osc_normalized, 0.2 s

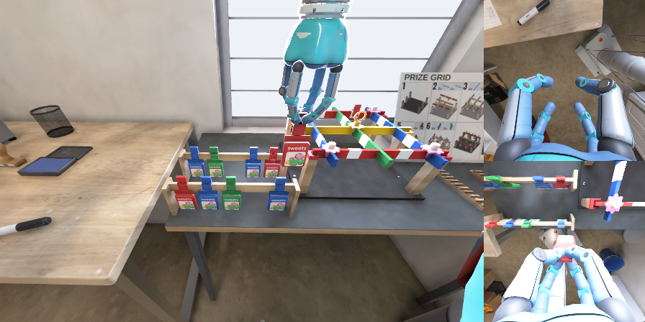R 333 -277 1018, -1 2 -100, -98 -22 1, 6, tips 0 -9 123, 9 0 123, 0 11 122, -10 0 123. L 366 283 1082, 0 0 -100, 6 -100 0, 48, tips 0 31 123, 31 0 123, 0 -31 123, -31 0 123. Base. Head -32 38. Camera 149 -46 1137, 67 -42 -62, -53 -85 0

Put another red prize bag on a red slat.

[-0.133, -0.294, 0.043, 0.008, 0.007, -0.001, 1.00, 0.000, 0.000, 0.000, 0.000, 0.000, 0.000, 0.000, 0.000, 0.000, 0.000, 0.000, 0.000, 0.000, 0.000, 0.000, 0.000, 0.000, 0.000, 0.24, 0.000, 0.000, 0.000, 0.000, 0.000, 0.000, 0.000, 0.000, 0.000, 0.000, 0.000, 0.000, 0.000, 0.000, 0.000, 0.000, 0.000]
